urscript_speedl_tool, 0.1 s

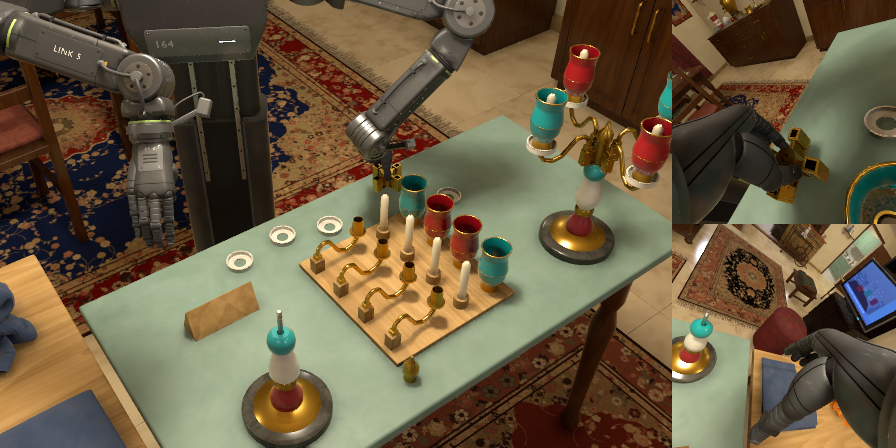R -250 721 819, 0 100 0, 9 0 -100, 81, tips 13 -10 103, 18 89 104, 3 90 105, -11 90 102, -24 88 86. L 109 1009 1293, 21 98 -1, -2 0 -100, 10, tips 13 -24 104, 13 -56 105, 5 -38 53, -8 -35 48, -18 -35 43. Base. Camera 1090, 0 67 74, 100 1 0

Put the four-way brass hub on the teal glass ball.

speedl(in_tool([0.000, 0.000, 0.000, 0.00, 0.00, 0.00]), a=5) # right
rq_move(0) # right
set_thumb([0.000, 0.000, 0.000]) # right
set_index([0.000, 0.000, 0.000]) # right
set_middle([0.000, 0.000, 0.000]) # right
set_ring([0.000, 0.000, 0.000]) # right
set_little([0.000, 0.000, 0.000]) # right
speedl(in_tool([-0.094, 0.090, -0.073, 0.14, 0.00, -0.72]), a=5) # left
rq_move(255) # left
set_thumb([-0.001, -0.029, -0.019]) # left
set_index([-0.006, 0.030, -0.019]) # left
set_middle([0.000, 0.000, 0.000]) # left
set_ring([0.000, 0.000, 0.000]) # left
set_little([0.000, 0.000, 0.000]) # left
set_base([0.000, 0.000, 0.00])
